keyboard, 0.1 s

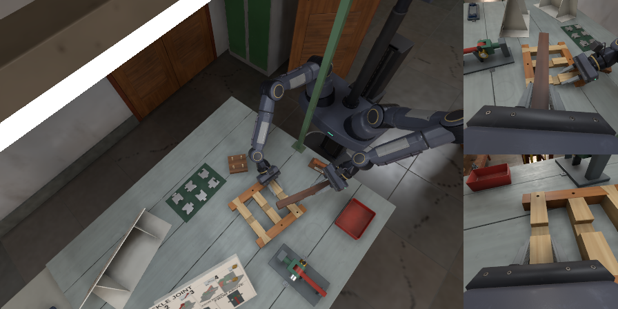R 132 1226 411, 47 63 -62, -80 1 -60, 40. L 285 1073 362, -72 63 -29, -37 0 93, 30. Base. Camera 1251, -7 89 45, 100 8 0

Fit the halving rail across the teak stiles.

R> f1 x10 L> x29
